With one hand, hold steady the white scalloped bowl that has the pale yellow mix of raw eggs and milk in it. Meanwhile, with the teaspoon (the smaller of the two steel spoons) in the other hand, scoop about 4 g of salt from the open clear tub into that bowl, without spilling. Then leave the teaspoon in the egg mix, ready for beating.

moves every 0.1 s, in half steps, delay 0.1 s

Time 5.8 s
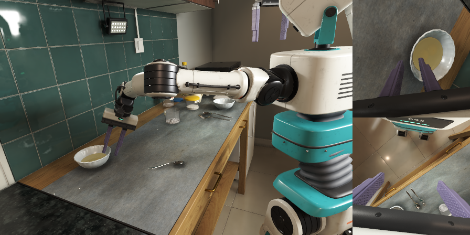C520 R594509492500600500406500467128e664469484 L424605447460591494411459481036e488525387

hold
hold
L500498500500500500493
hold
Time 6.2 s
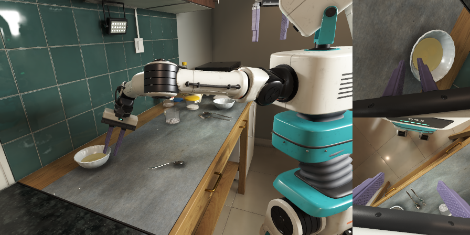C520 R594509492500600500406500467128e664469484 L424605446460591494411459481029e488525387

L501500502500500500493
hold
L500500500500500500494
hold
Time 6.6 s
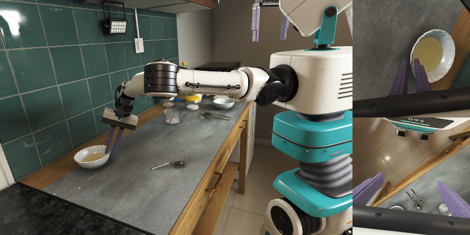C520 R594509492500600500406500467128e664469484 L424605446460591494411459481015e488525387

L500500500500500500497
hold
hold
hold
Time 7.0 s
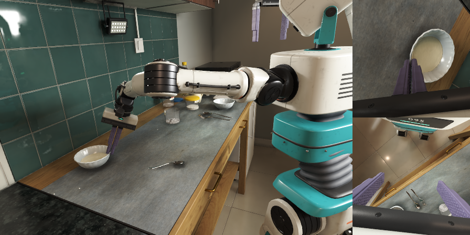C520 R594509492500600500406500467128e664469484 L424605446459591494411459481005e488525387

L503502501502500499497
L507502502
L516502505
L524502509
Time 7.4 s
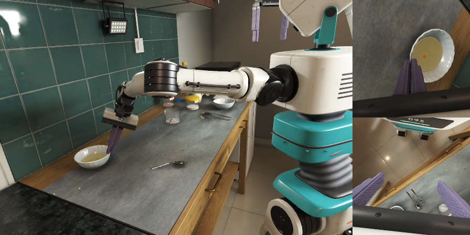C520 R594509492500600500406500467128e664469484 L425605446459591495411459481004e488524387

L531502511
L536502513
L544502517
L551500519
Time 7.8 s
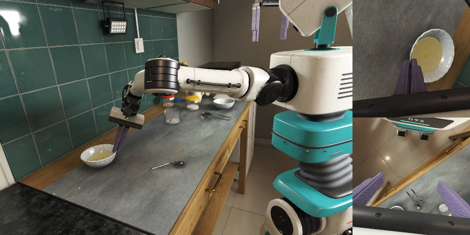C520 R594509492500600500406500467128e664469484 L431605448459591494411458481004e489523387

L553500520
L553502520
L555502520
L555502520
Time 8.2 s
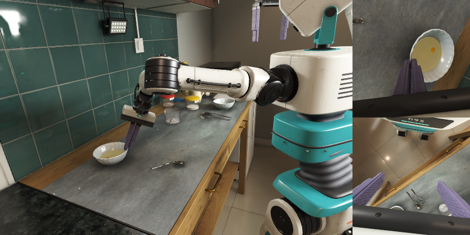C520 R594509492500600500406500467128e664469484 L442605452459591494411458481004e489522387

L553500520
L553502520
L553502520
L555502520
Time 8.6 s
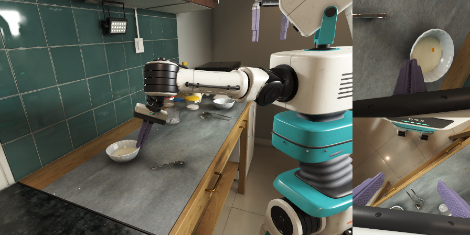C520 R594509492500600500406500467128e664469484 L454605456459591494411458481004e488525388

L555502520
L555502520
L553502520
L553502520
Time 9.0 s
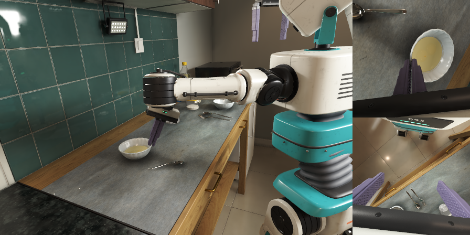C520 R594509492500600500406500467128e664469484 L466605460459591494411458481004e486533390

L553502520
L554502522
L556502522
L555502520
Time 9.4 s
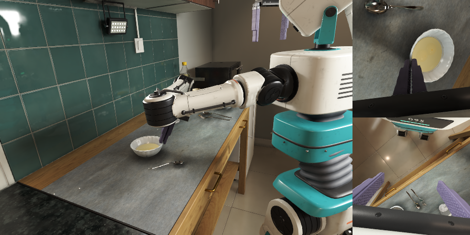C520 R594509492500600500406500467128e664469484 L478605464459591494411458481004e485548396

L553502520e501540542
L554502522e497516543
L556500522e494492544
L556500522e491476543
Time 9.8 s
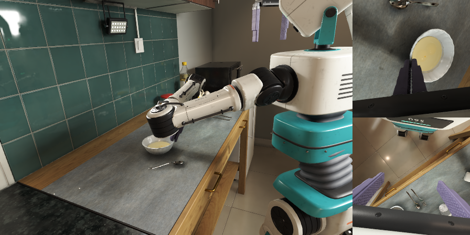C520 R594509492500600500406500467128e664469484 L489605468459591494411458481004e485558405

L554502518e491470543
L554502518e495472548
L555502520e498478551
L553500520e501478552
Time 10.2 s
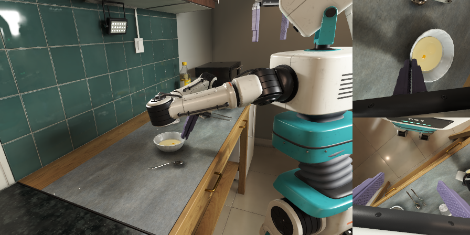C520 R594509492500600500406500467128e664469484 L501605472458591494411458481004e484553417

L555500520e504480556
L554500518e509482558
L552500518e510486556
L550500517e514488554
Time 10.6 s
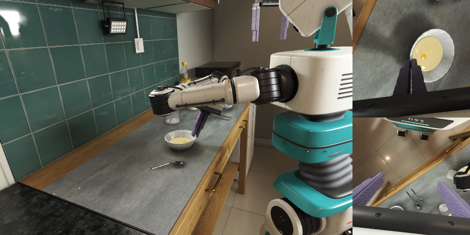C520 R594509492500600500406500467128e664469484 L513605476459591494411459480004e485549430

L546500516e515490550
L540500514e515490544
L534500512e511494532
L526502508e511496526
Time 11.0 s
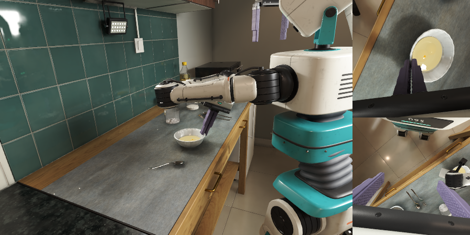C520 R594509492500600500406500467128e664469484 L523605479459591495411459480004e488547441

L517502507e505492515
L510500505e503492508
L505500503e501492502
L503500501
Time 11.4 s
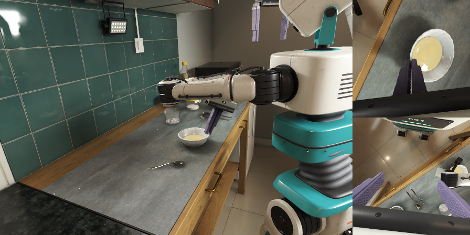C520 R594509492500600500406500467128e664469484 L527605480459591494411459481004e490546446

hold
hold
L500502500500500500532
hold
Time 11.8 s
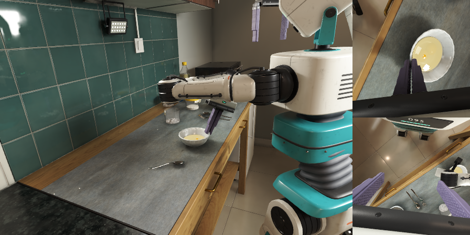C520 R594509492500600500406500467128e664469484 L528605481459591495411459481004e490545446

hold
L500500500501500497500
hold
hold
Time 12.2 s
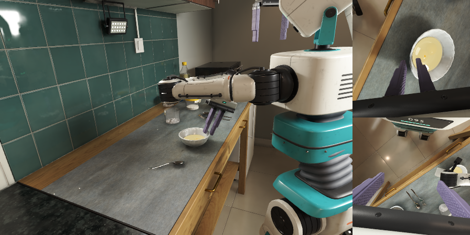C520 R594509492500600500406500467128e664469484 L528605481459591495411459481034e490545446

L500498500
L504488501e502482506
L508474504e504466511
Re503498501 L509450516502498499500e507440515
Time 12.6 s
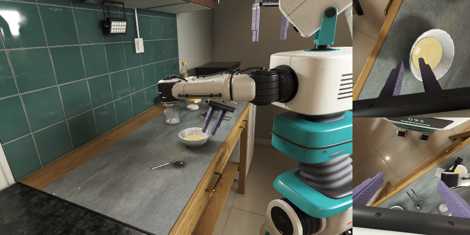C520 R594509492500600500406500467128e664469484 L528604481460591495411459481036e490544446

L506432532506496498500e511418513
L491430554511492496500e508412497
L473438570515490495500e506420485
L458454582517488494500e501438478
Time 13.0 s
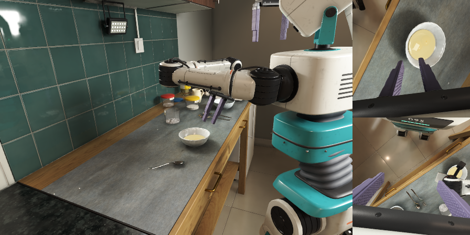C520 R594509492500600500406500467128e664469484 L528591488461592498411462476036e492528448

L449470587519488494540e501468485
L443482589519488494540e497494491
L441490587519488494540e497506497
L438498586519486494540e499510504
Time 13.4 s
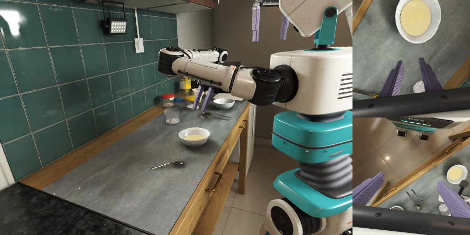C520 R594509492500600500406500467128e664469484 L518584506466594506412470463049e492520445

L435504585518486492540
L435508585518488492540
L435512585518488492540
L437516584518488492531
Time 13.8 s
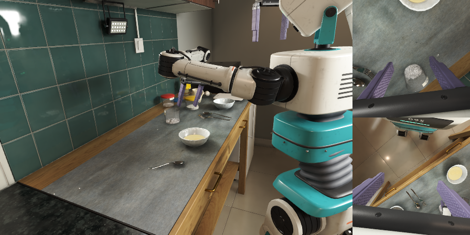C520 R594509492500600500406500467128e664469484 L505583525471595515415481451098e492522447

L437520582518488492500e510516524
L441526577516488492500
L448528566515488493500
L463524548511492494500
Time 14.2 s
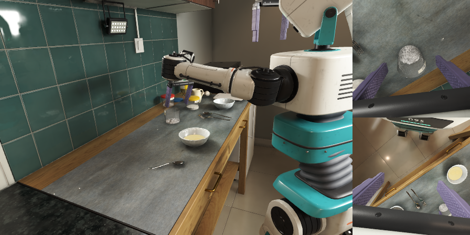C520 R594509492500600500406500467128e664469484 L491587543476594524419494442116e495526453

L480518530509496497500
L492512513
hold
L500502500500500500500
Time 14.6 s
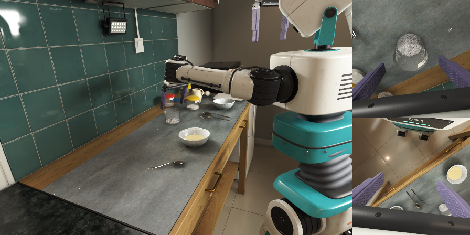C520 R594509492500600500406500467128e664469484 L486591550478593528421500438128e496529456

hold
hold
L501516502
L497534505
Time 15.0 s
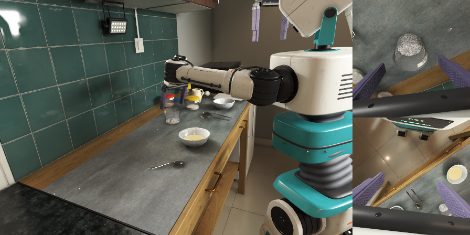C520 R594509492500600500406500467128e664469484 L486591550478593528421500438128e496529456

L492552509
L491562511500500500497
L493554511
L494536506e504510505
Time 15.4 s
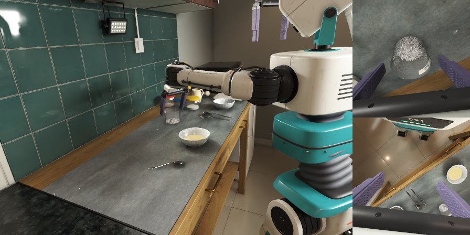C520 R594509492500600500406500467128e664469484 L485601552478593528421500438128e497534458

L495520504500500500497
L497512503
L501506502500500500497
hold
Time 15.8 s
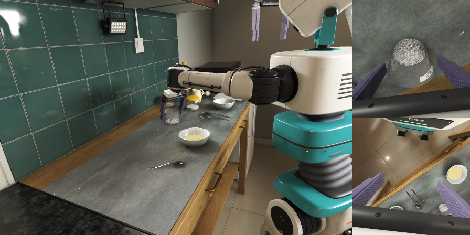C520 R594509492500600500406500467128e664469484 L483607553478594528421500438122e498536459

L500498500500500500497
hold
L500500500500500500497
hold
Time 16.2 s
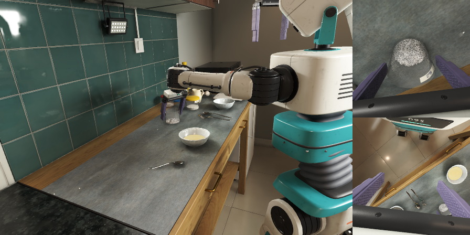C520 R594509492500600500406500467128e664469484 L483607553478593528422500438116e498536459

L500500500500500500497
hold
L500500500500500500497
hold
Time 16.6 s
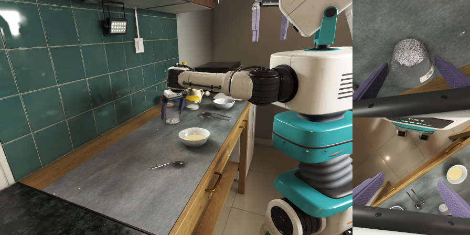C520 R594509492500600500406500467128e664469484 L483607553478593528421500438110e498536459

L500500500500500500497
hold
L500500500500500500497
hold
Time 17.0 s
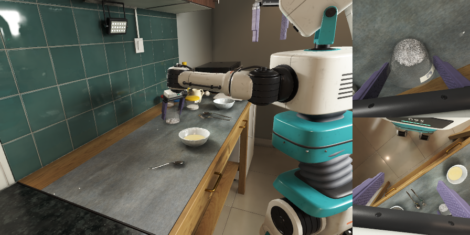C520 R594509492500600500406500467128e664469484 L483607553478593528421500438104e498536459

L500500500500500500497
hold
L500500500500500500497
hold
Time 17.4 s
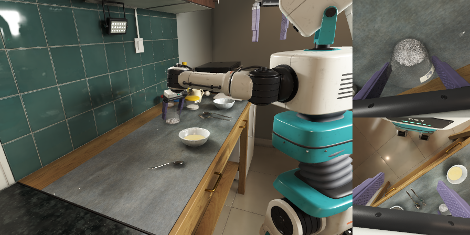C520 R594509492500600500406500467128e664469484 L483607553478593528421500438098e498536459

L500500500500500500497
hold
L500500500500500500497
hold
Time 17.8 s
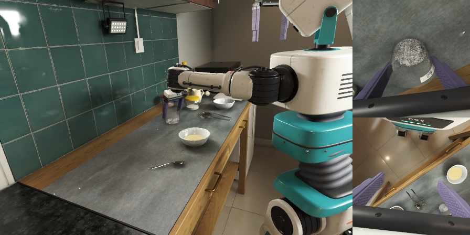C520 R594509492500600500406500467128e664469484 L483607553478593528421500438093e498536459

hold
hold
L500498500
L502494499
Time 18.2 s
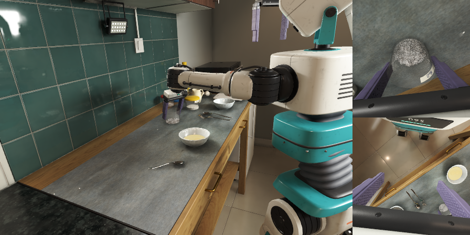C520 R594509492500600500406500467128e664469484 L483607553478593528421500438093e498536459

L511488490
L525486479
L541490465
L556496452
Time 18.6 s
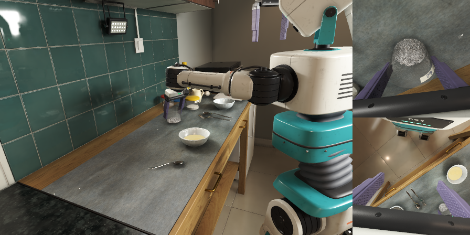C520 R594509492500600500406500467128e664469484 L486605551478593528421500438093e497535457

L563498448500500500500
L563498448e483488468
L565500447e487488473
L565502447e491492478
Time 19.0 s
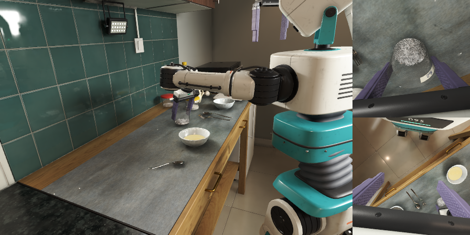C520 R594509492500600500406500467128e664469485 L499604540477593529421500438093e492533449

Re500500500 L563500448
L562502446
L565500447
L561504450
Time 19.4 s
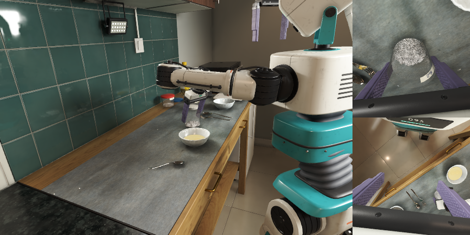C520 R594509492500600500406500467128e664469485 L513604528477593529421500438093e490531445

L547508463
L530512475
L513512489
L503508497
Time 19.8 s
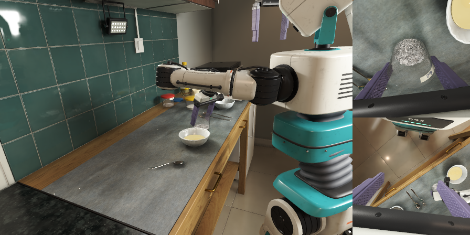C520 R594509492500600500406500467128e664469485 L523606519477593528422500438093e490532444

hold
hold
hold
L501500502500500500527
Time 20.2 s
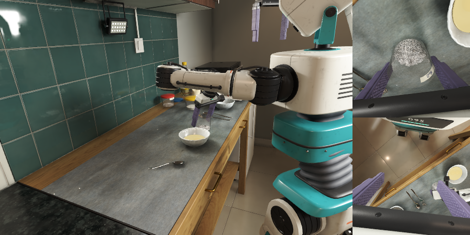C520 R594509492500600500406500467128e664469485 L523607519478593528421500438093e490532444

hold
hold
hold
hold
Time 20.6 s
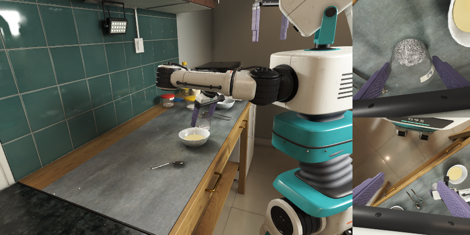C520 R594509492500600500406500467128e664469485 L523607519478593528421500438112e490532444

hold
R500502500500498500460
R496508501501496502460
R493520504499490504460e511512526 L499498498
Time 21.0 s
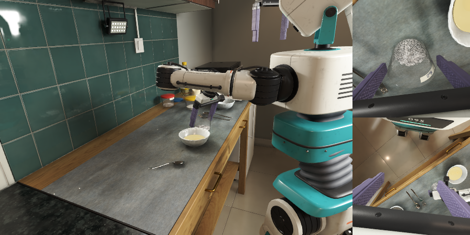C520 R594509492500600500406500466128e664469485 L523607519478593528421500438120e490532444

R488538508499482509460e515526552 L501488497
R480552511498476513460e519534563 L503472497
R475560508499470517460e520534554 L506448494
R472564503501468516460e521530544 L507428489
